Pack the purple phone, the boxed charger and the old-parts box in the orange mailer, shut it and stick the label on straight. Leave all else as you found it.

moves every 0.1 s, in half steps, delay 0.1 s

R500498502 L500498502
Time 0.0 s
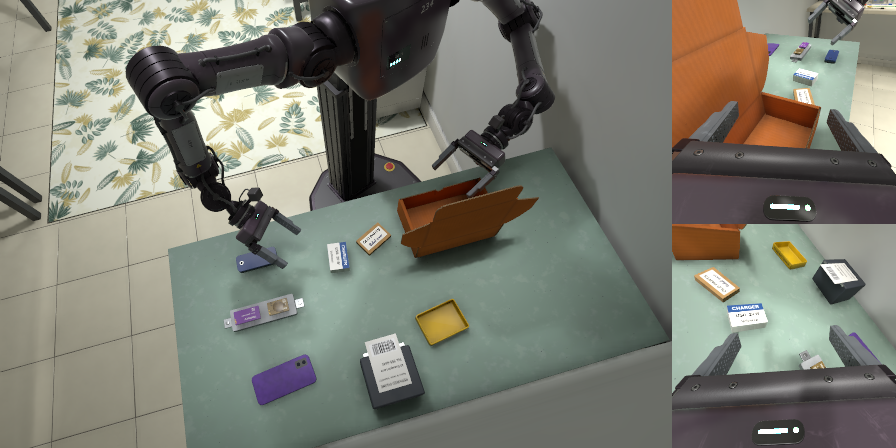C564 R454733352575553461482460410110e416623382 L553726392427531440440512579110e611705509

R501498494500502500500
R504498482500508500500
R507500461502516500500
R513500437502522500500
R515500419502528499500 L501500502
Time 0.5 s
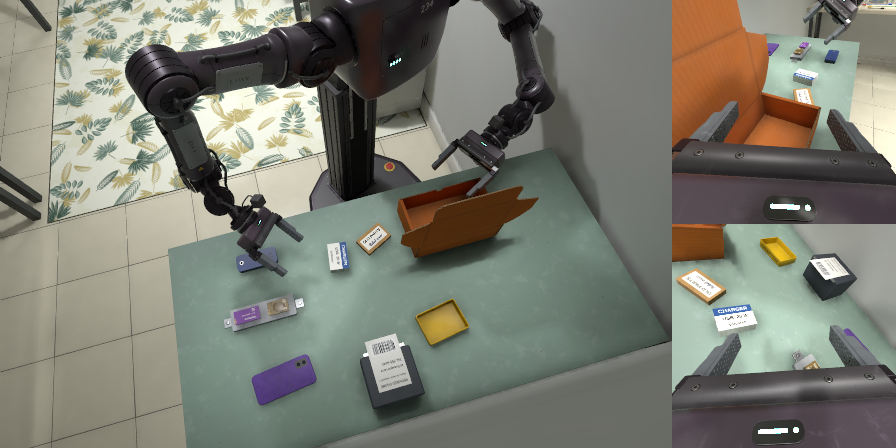C564 R456734343571554454472461412110e416622383 L553726392427532440440512579110e611705508

R515502411504534499500
R515504413504536499500
R514504417502536499500
R513506421502536499500
R512506425502536499500
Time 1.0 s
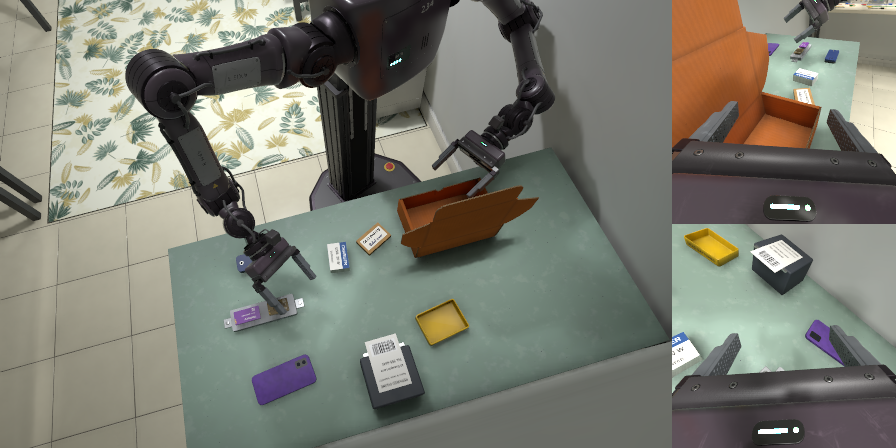C564 R460735318553554435444465425110e414626383 L553726392427532440440512579110e611705508

R510508431502536499500
R509510434502536499500
R509512438503536497500
R508512442501536496496
R506512448501536496500
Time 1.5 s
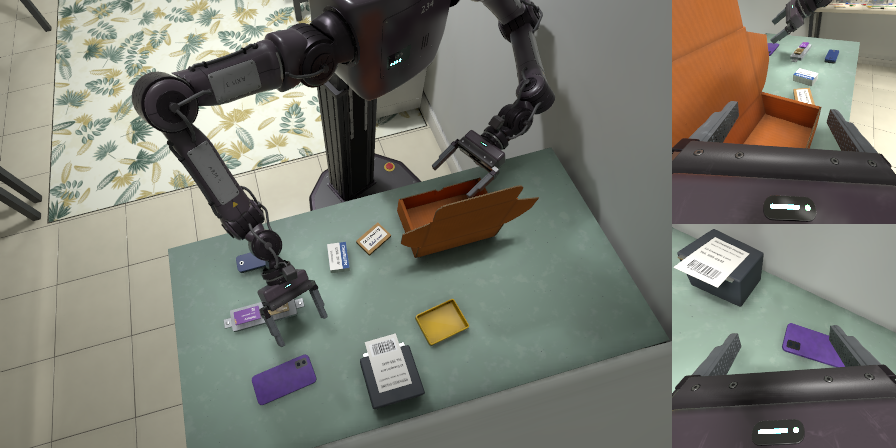C564 R462739299530555422421469448110e412636382 L553726392427532440440512579110e611705509

R505514454503536495492
R504514456501536494500
R503514460501536496500
R502514466501536494500
R502514467502534492500
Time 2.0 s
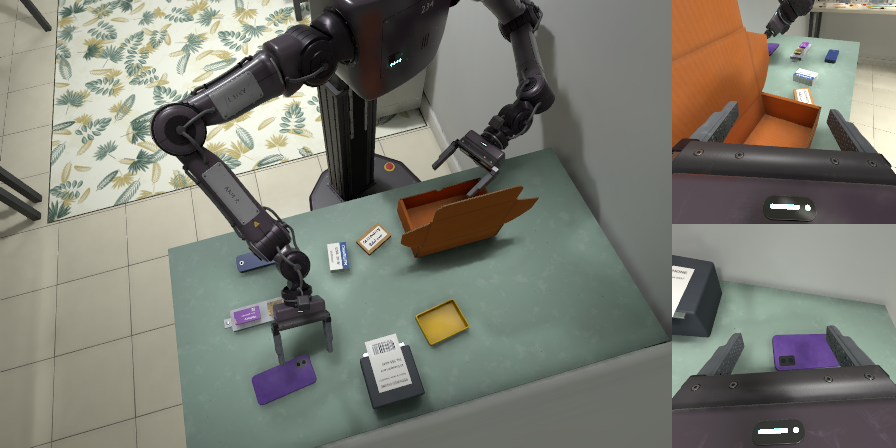C564 R463744287504555417406474478102e413651378 L553726392427532440440512579110e611705509

R501514471502534492500
R499514477501536494500
R498512481501536494500
R498512483502534492500
R497512485502534490500
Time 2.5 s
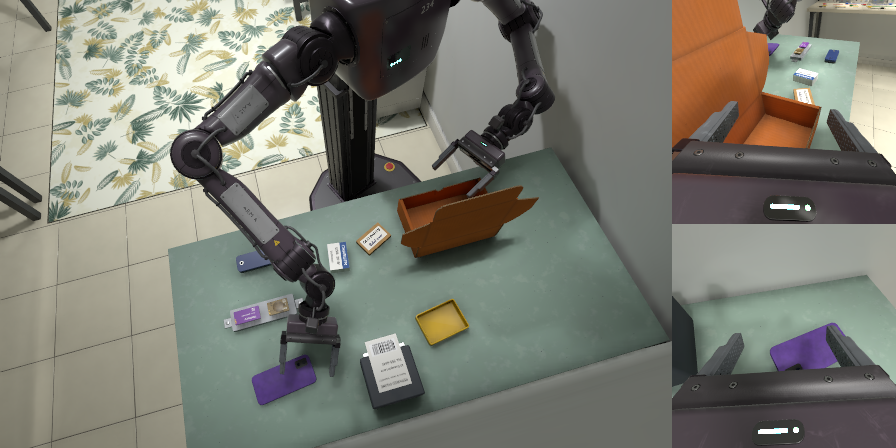C564 R463748280481558420402482510102e418666374 L553726392427532440440512579110e611705509

R496512489502534490500
R494510492502534490500
R493508494502534490500
R495506497502534490500
R494504501502536490500
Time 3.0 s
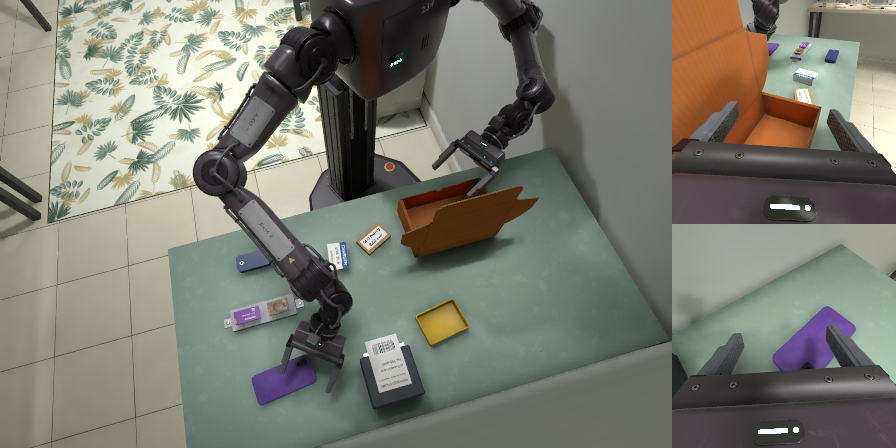C564 R461751277464562430408489538102e424676372 L553726392427532440440512579110e611705509

R491504504502534490500
R490502506503534488500
R488498507503534488500
R487496509505534489500
R487494511505534489500
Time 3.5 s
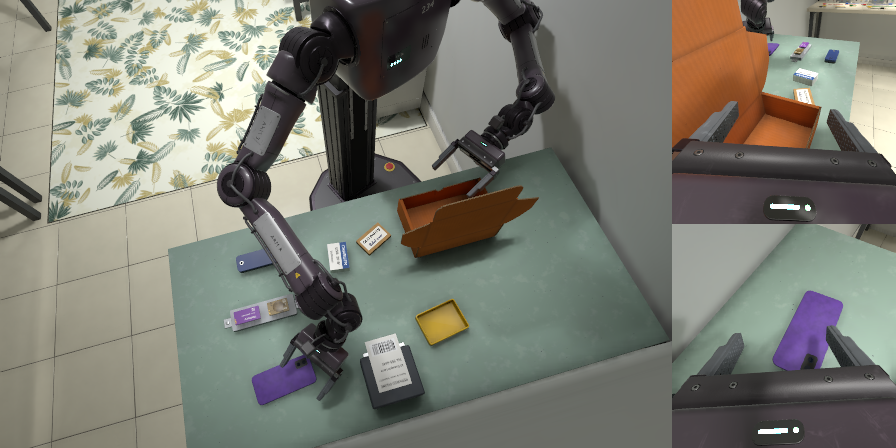C564 R459752277450568447425497566102e434687371 L553726392427532440440512579110e611705509

R487492513505532489500
R487488513505532487500
R484484515505532487500
R486482515507532487500
R486480515507528489500
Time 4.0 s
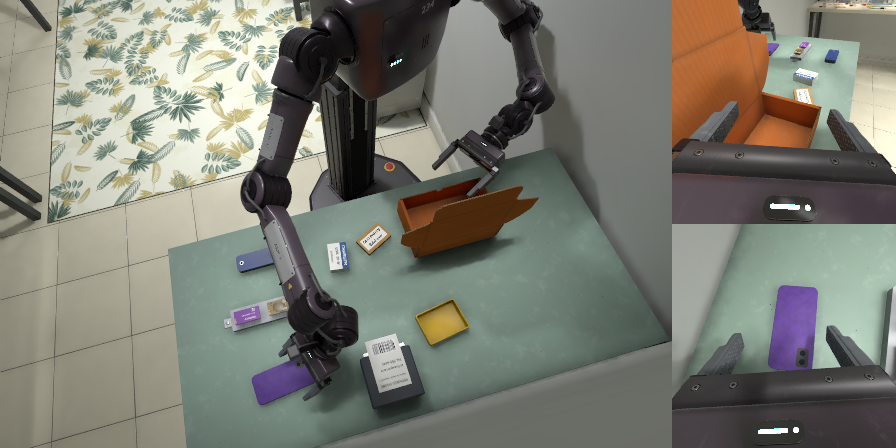C564 R454750281446578470452500588102e446697371 L553726392427532440440512579110e611705509

R489484514504522491500
R491488510503514495500
R496492507500508498500
hold
R500496502500500500500
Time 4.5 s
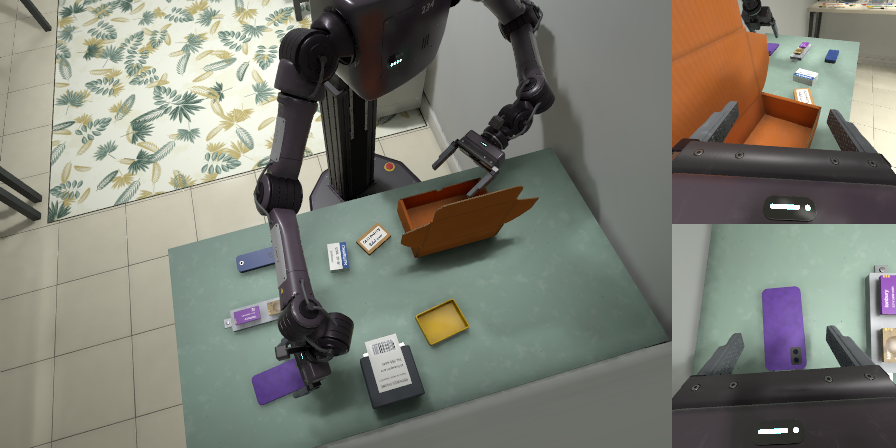C564 R452748283447582479463500593102e450698371 L553726392427532440440512579110e611705509

R500496502
hold
hold
R501496504
R501494506
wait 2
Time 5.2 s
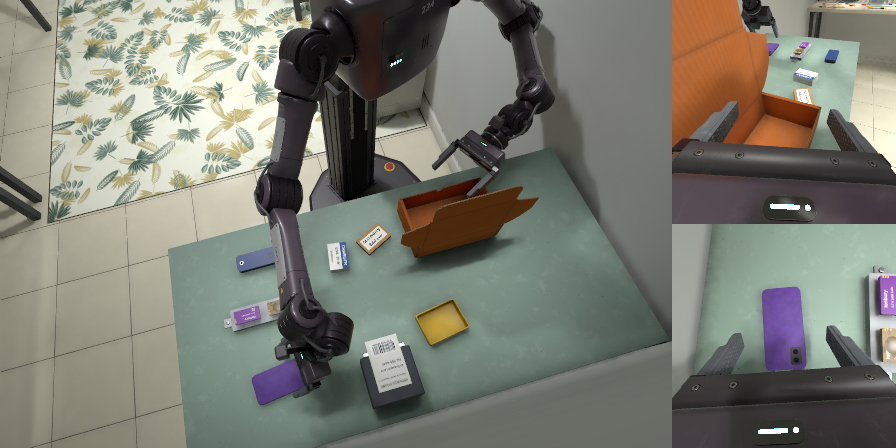C564 R452747283447582479463500593102e450698371 L553726392427532440440512579110e611705509

R501496504
hold
R499498504
R498506501
R492516498
R485530494
R481542491500500500491
